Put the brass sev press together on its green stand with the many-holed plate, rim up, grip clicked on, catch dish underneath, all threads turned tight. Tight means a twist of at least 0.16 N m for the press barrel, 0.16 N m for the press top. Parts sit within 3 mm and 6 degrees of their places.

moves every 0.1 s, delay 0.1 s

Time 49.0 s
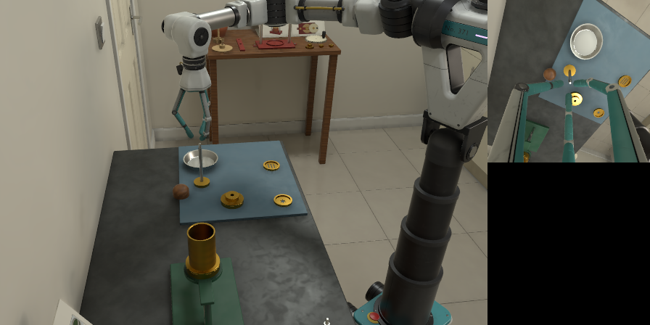C532 R471660545500600499600500509025t500481699i516509699m483510700e530587612

hold
R503510500
R504521501
R504531501
R503533501
R503533500
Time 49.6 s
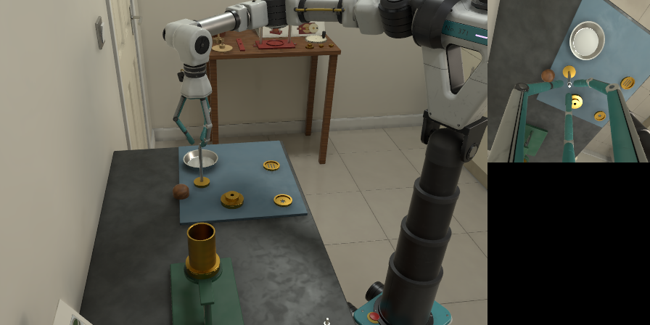C532 R471665545500600500600500509025t500481699i516509699m483510700e531588612

R502529500t500502500i499500501m502499500
R502520500t500505500i497498501m504498500
R501511500i496498500m504497500
Rt500505500i495497500m504497500
Rt500505500i495497500m504497500
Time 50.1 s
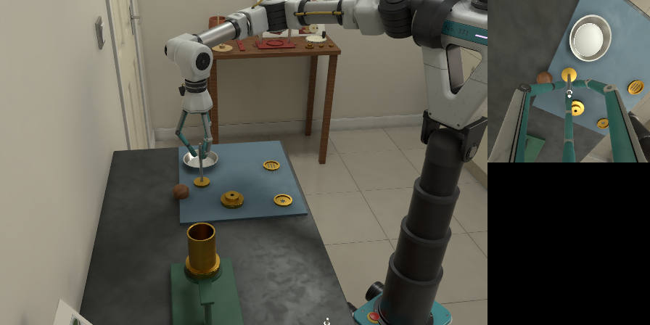C532 R472676545500600499600500509017t500486699i513507700m487507700e531591611

Rt500505500i496498500m505498500
Rt500505500i495497500m505498500
Rt500505500i499500500m505498500
Rt500501499i497498499m502499499
Rt500506497i490495495m508495496
Rt500509496i485491493m512493494
Ri486492494
